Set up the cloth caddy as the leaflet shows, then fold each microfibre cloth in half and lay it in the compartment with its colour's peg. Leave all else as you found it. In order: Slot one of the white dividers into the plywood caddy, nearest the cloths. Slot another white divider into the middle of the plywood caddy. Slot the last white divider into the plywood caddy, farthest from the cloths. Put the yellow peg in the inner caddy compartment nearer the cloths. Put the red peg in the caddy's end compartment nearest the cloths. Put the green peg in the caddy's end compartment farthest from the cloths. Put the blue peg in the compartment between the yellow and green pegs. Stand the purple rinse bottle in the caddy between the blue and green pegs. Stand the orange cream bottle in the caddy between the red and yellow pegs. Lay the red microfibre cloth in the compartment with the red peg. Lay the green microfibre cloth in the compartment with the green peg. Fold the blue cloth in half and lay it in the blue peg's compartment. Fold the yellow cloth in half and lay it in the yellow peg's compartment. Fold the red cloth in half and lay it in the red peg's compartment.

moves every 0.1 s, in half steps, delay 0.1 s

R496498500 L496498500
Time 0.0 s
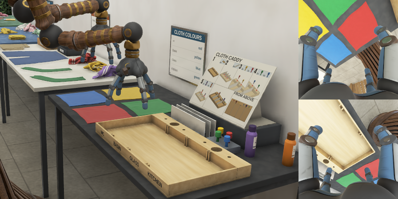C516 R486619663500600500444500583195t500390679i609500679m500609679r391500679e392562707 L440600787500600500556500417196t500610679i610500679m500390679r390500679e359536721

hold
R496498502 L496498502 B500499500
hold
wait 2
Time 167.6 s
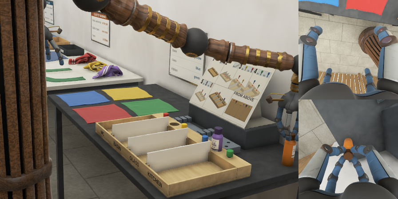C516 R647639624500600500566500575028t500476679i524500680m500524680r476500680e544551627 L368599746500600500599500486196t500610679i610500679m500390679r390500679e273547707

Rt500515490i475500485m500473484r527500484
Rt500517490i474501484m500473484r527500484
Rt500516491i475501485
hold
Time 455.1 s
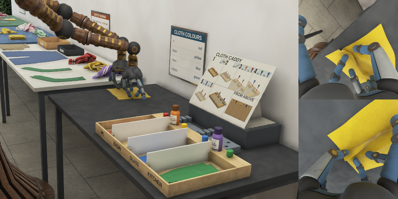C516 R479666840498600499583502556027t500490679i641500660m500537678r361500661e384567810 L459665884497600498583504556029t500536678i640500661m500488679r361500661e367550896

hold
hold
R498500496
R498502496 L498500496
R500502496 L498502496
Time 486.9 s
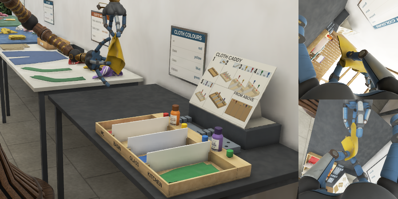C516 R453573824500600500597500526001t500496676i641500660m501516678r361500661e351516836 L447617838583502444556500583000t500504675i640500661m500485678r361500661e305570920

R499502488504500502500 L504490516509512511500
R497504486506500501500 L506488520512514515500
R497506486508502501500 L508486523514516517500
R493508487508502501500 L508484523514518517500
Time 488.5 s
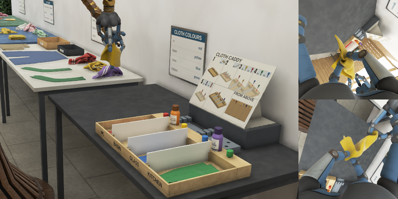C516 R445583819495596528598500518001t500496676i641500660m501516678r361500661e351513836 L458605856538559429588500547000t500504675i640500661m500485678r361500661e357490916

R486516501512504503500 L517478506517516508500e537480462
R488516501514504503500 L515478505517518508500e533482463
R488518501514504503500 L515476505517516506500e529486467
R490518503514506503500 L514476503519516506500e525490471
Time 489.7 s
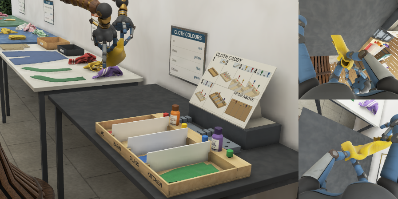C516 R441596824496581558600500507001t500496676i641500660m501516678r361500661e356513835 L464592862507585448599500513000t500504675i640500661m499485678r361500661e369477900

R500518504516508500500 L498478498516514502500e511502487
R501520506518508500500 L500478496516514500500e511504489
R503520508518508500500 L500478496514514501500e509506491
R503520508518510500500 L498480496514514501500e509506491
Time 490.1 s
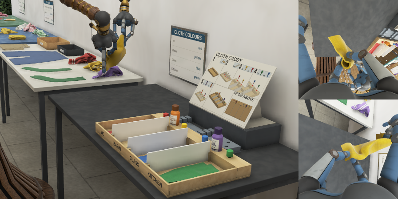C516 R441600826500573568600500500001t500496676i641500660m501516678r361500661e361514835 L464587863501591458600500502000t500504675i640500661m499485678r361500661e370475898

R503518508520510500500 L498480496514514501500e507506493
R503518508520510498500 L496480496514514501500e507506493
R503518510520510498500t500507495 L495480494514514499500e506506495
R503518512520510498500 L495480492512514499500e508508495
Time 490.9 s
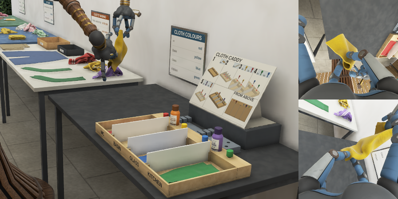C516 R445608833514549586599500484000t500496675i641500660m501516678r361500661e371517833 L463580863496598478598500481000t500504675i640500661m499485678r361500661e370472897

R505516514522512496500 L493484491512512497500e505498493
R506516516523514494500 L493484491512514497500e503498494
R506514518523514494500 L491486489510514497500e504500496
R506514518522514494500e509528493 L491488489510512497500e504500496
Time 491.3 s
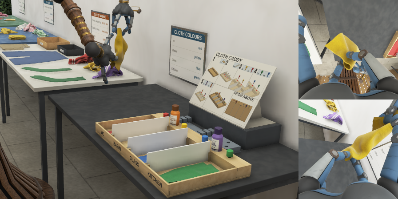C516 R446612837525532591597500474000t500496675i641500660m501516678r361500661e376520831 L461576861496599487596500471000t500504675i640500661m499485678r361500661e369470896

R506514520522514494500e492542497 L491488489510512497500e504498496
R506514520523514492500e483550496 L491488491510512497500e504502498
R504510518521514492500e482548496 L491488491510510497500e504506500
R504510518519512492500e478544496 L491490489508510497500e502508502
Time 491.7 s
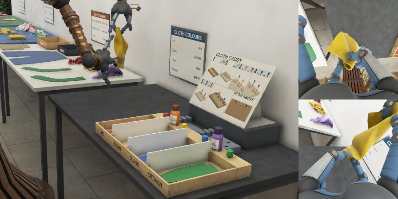C516 R449614842534517592594500465000t500496675i641500660m501516678r361500661e375528830 L460574860498600494593500463000t500504675i640500661m499485678r361500661e368468896

R505508514517510492500e482540496 L491494491506510497500e504510502
R503504512514510495500e487530495 L493494493506506497500e503514506
R501504508510508497500e488522497 L495496492504504500500e505518506
R500502504506504497500e488520497 L497496494502502500500e505520506
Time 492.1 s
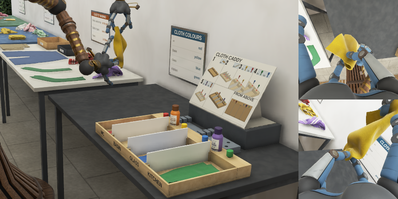C516 R450615845542503591591500458000t500496675i641500660m501516678r361500661e370536829 L459573859500600500590500457000t500504675i640500661m499485678r361500661e368468897

hold
hold
hold
hold
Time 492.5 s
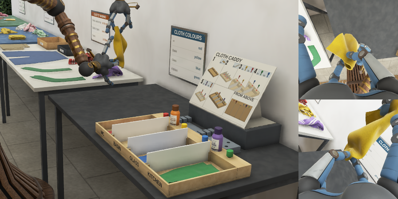C516 R450616846544500590590500456000t500496675i641500660m501516678r361500661e368538829 L459573859500600500590500456000t500504675i640500661m499485678r361500661e367469898

hold
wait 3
Rt500501500m499494497
Rt500492500m499506500
hold
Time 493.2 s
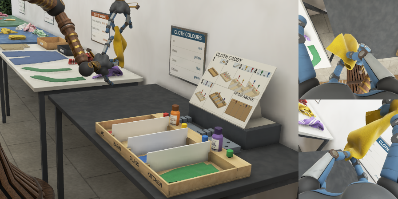C516 R450616846544500590590500456000t500496675i641500660m501516678r361500661e368538829 L459573859500600500590500456000t500504675i640500661m499485678r361500661e367469898

Rt500492500
Rt500491501m500506500
Rt500491500m500506500
Rt500491500m500506500
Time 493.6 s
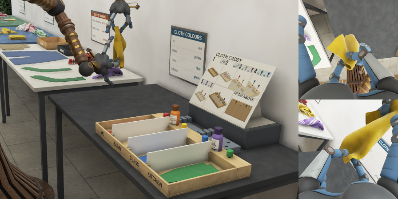C516 R450616846544500590590500456018t500485675i641500660m500523678r361500661e368538829 L459573859500600500590500456000t500504675i640500661m499485678r361500661e367469898

Rt500491500m500506500
Rt500490500m500506499
Rt500489501m500506499
Rt500487502m500506499
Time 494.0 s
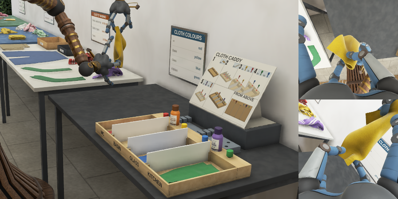C516 R450616846544500590590500456037t500473675i641500660m500529677r361500661e368538829 L459573859500600500590500456000t500504675i640500661m499485678r361500661e367469898

Rt500486503m500507500
Rt500485502m500508500
Rt500485501m500509501
Rt500486501m500509501
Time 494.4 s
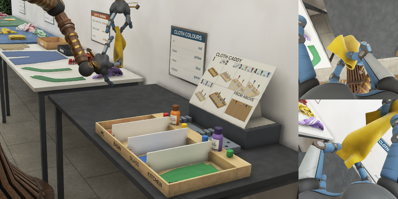C516 R450616846544500590590500456058t500459678i641500660m500536677r361500661e368538829 L459573859500600500590500456000t500504675i640500661m499485678r361500661e367469898

Rt500486501m500510502
Rm500510501
Rt500495500m500510501
Rm500509501
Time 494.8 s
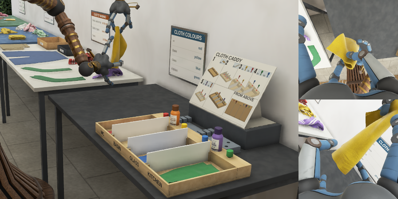C516 R450616846544500590590500456088t500441679i641500660m500549679r361500661e368538829 L459573859500600500590500456000t500504675i640500661m499485678r361500661e367469898

Rm500509500
Rm500507500
hold
hold
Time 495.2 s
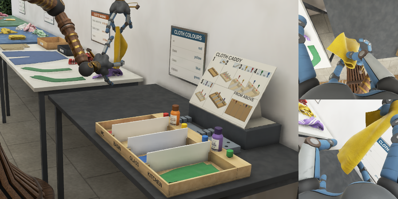C516 R450616846544500590590500456098t500440679i641500660m500558679r361500661e368538829 L459573859500600500590500456000t500504675i640500661m499485678r361500661e367469898

hold
hold
hold
hold
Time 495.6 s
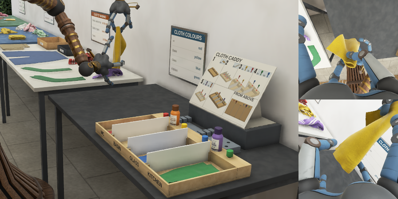C516 R450616846544500590590500456100t500440679i641500660m500560679r361500661e368538829 L459573859500600500590500456000t500504675i640500661m499485678r361500661e367469898

hold
hold
hold
hold
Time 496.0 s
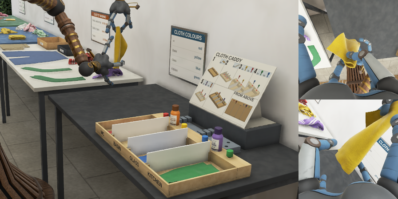C516 R450616846544500590590500456100t500440679i641500660m500560679r361500661e368538829 L459573859500600500590500456000t500504675i640500661m499485678r361500661e367469898

hold
hold
hold
hold
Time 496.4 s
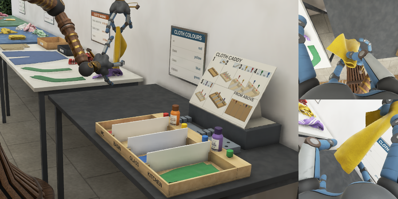C516 R450616846544500590590500456100t500440679i641500660m500560679r361500661e368538829 L459573859500600500590500456000t500504675i640500661m499485678r361500661e367469898

hold
hold
hold
hold
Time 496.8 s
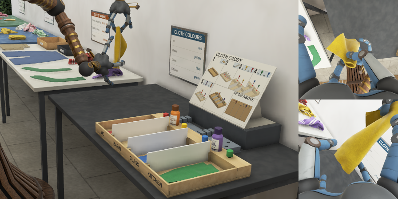C516 R450616846544500590590500456100t500440679i641500660m500560679r361500661e368538829 L459573859500600500590500456000t500504675i640500661m499485678r361500661e367469898

hold
hold
hold
hold
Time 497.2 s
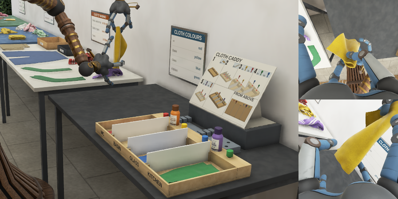C516 R450616846544500590590500456100t500440679i641500660m500560679r361500661e368538829 L459573859500600500590500456000t500504675i640500661m499485678r361500661e367469898

hold
hold
hold
hold
hold
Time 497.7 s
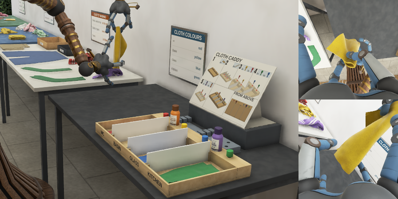C516 R450616846544500590590500456100t500440679i641500660m500560679r361500661e368538829 L459573859500600500590500456000t500504675i640500661m499485678r361500661e367469898

R500498496e492510499 L498498496500504500500
R497498494e484518498 L498498496500506500500
R495500490e484520498 L498498498500510500500
R495502486e485522495 L500498498500514500500
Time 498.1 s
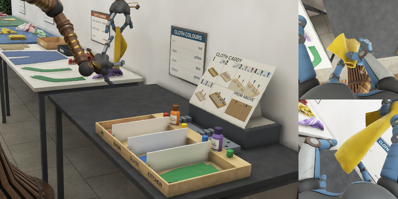C516 R450616846543500590590500457100t500440679i641500660m500560679r361500661e366540829 L458573859500600500588500453000t500504675i640500661m499485678r361500661e367469898

R492500485e483522496 L500500496500518500500
R492500483e483522496 L500498496502520500500
R492502481e485524493 L498498498502522500500
R492502483e485522493 L498498496500522500500
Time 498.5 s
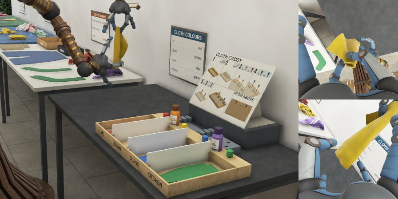C516 R449616843544500590590500456100t500440679i641500660m500560679r361500661e361544829 L459573859500600501580501441000t500504675i640500661m499485678r361500661e368471899

R490502485e485522493 L498498496500522500500
R490504485e483524494 L500498498500520500500
R493502487502498498500e485528491 L500498498500520500500
R495502488502494498500e489532487 L498498496500522500500
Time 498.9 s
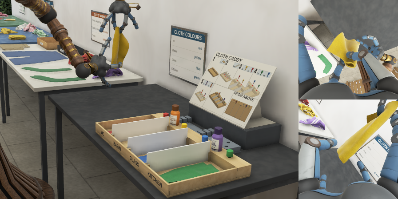C516 R447617840543500590590500457100t500440679i641500660m500560679r361500661e357548828 L459573859500600500569501428000t500504675i640500661m499485678r361500661e367472899

R495502490500490500500e492534485 L498498496500522500500
R495502494500488500500e492536485 L500500496500520500500
R498504496500490500500e494538482 L500500498500520500500
R498504496500490500500e496536482 L498498498500522500500
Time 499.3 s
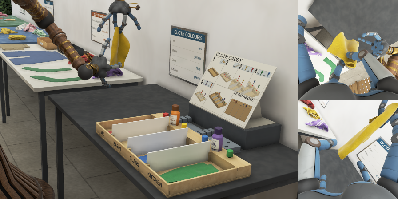C516 R446618839536500593593500464100t500440679i641500660m500560679r361500661e354556825 L459573859500600500556500417000t500504675i640500661m499485678r361500661e367473900

R498502496502488500500e498536480 L498496496500522500500
R495502494502488500500e498538478 L498498496500522500500
R498502496500490500500e498534480 L500498496502520498500
R498504498500490500500e498534480 L500498496502520500500
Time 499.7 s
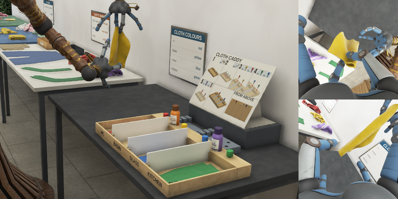C516 R445619839528500596596500472100t500440679i641500660m500560679r361500661e352563821 L458573859500600500541500409000t500504675i640500661m499485678r361500661e367474901

R498504498500488500500e502534478 L500498496500522500500
R498502498502488498500e504534478 L500498496500522500500
R498502498502490498500e502534476 L498498498500520500500
R498502496500490500500e502532476 L498500496500520500500
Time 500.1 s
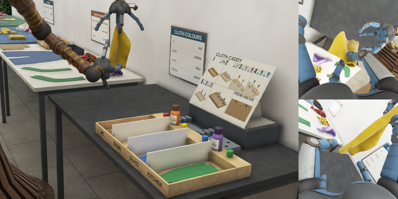C516 R445620839519500598598500481100t500440679i641500660m500560679r361500661e351571816 L459573859500600501525501403000t500504675i640500661m499485678r361500661e367475901

R498502498500490500500e504530478 L498498496500520500500
R498502498500492500500e502528478 L498498496500516500500
R498502498500494500500e500526480 L498498496500510500500
Re498520484 L498498496500506500500
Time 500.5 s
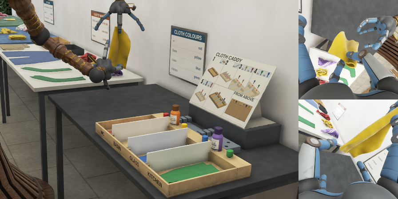C516 R444621839513500599599500487100t500440679i641500660m500560679r361500661e350577811 L459573859500600500513500401000t500504675i640500661m499485678r361500661e367476902

R498500496502498500500
hold
R500498498
R500498498
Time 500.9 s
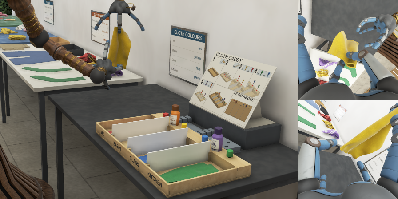C516 R444621839511499599599500489100t500440679i641500660m500560679r361500661e350580809 L458573859500600500510500401000t500504675i640500661m499485678r361500661e367476902

hold
hold
hold
hold
